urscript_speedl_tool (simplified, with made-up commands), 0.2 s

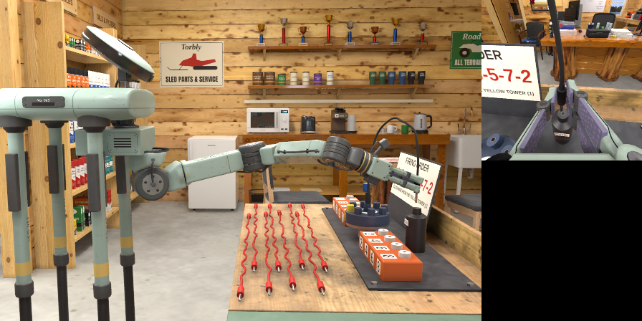R 496 224 1308, 93 37 5, 5 1 -100, 15. Base. Camera 432, 0 12 99, 100 0 0

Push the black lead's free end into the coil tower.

speedl(in_tool([0.002, 0.001, 0.002, 0.00, 0.00, 0.00]), a=5)
rq_move(255)
set_base([0.000, 0.000, 0.00])
